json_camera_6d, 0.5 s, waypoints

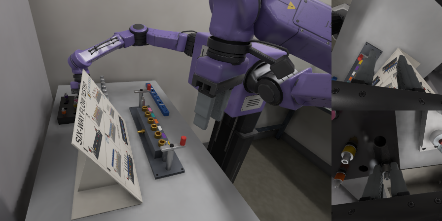R -365 -11 856, 1 97 26, 93 -10 34, 18. L 88 14 382, -10 84 53, -73 30 -62, 41. Base. Camera 534, 10 -84 -53
{"right": {"position": [-0.365, -0.011, 0.856], "rotation": [-0.355, -0.236, 0.904, 0.935, -0.103, 0.340], "gripper": 0.018}, "left": {"position": [0.088, 0.014, 0.382], "rotation": [0.677, 0.448, -0.584, -0.729, 0.297, -0.617], "gripper": 0.041}, "base": [0.000, 0.000, 0.000]}

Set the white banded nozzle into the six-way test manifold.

{"right": {"position": [-0.362, -0.029, 0.846], "rotation": [-0.356, -0.245, 0.902, 0.934, -0.102, 0.341], "gripper": 0.000}, "left": {"position": [0.088, 0.014, 0.382], "rotation": [0.677, 0.448, -0.584, -0.729, 0.297, -0.617], "gripper": 0.041}, "base": [0.000, 0.000, -0.001]}
